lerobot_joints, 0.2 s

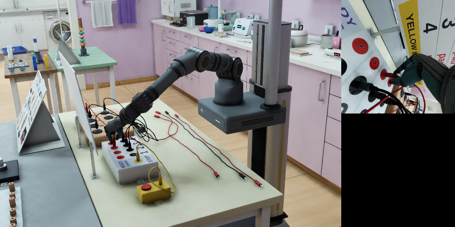R joints -31 63 -11 53 -45 54 51, 643 136 859, -5 -51 -86, 99 -16 3, 4, tips 9 26 105, 13 49 107, 5 37 53. Torso joints 520. Base. Camera 919 1523 1456, -33 -88 -34, -93 36 -4
{"j1.pos": -31.2, "j2.pos": 63.3, "j3.pos": -10.8, "j4.pos": 53.3, "j5.pos": -44.9, "j6.pos": 54.1, "j7.pos": 51.1, "grip.pos": 5, "thumb_x.pos": 8.6, "thumb_y.pos": 26.1, "thumb_z.pos": 105.0, "index_x.pos": 13.2, "index_y.pos": 48.7, "index_z.pos": 106.8, "middle_x.pos": 5.4, "middle_y.pos": 37.5, "middle_z.pos": 53.2, "t1.pos": 520.3, "forward.pos": 0.0, "left.pos": 0.0, "turn_left.pos": 0.0}

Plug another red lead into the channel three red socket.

{"j1.pos": -29.9, "j2.pos": 63.3, "j3.pos": -9.3, "j4.pos": 51.4, "j5.pos": -43.5, "j6.pos": 55.6, "j7.pos": 47.8, "grip.pos": 16, "thumb_x.pos": 11.8, "thumb_y.pos": 23.4, "thumb_z.pos": 103.9, "index_x.pos": 11.6, "index_y.pos": 59.0, "index_z.pos": 105.7, "middle_x.pos": 5.4, "middle_y.pos": 37.0, "middle_z.pos": 57.1, "t1.pos": 520.3, "forward.pos": 0.0, "left.pos": 0.2, "turn_left.pos": 0.0}
